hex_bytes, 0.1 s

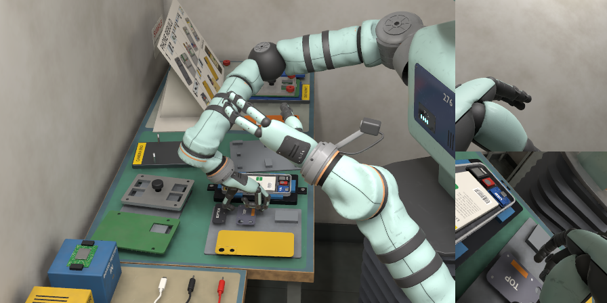R 9 847 1095, 0 100 0, 99 0 -11, 36, tips 13 6 94, 13 73 95, 5 37 63. L 29 420 799, -37 -17 91, 83 39 41, 81, tips 13 10 103, 18 -89 104, 3 -89 105. Base. Camera 872, -2 53 85, 100 4 0

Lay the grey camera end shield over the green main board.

7F98028428008008008C7800800800800800800800800800800800800800800800000800800800800800800800800800800800800
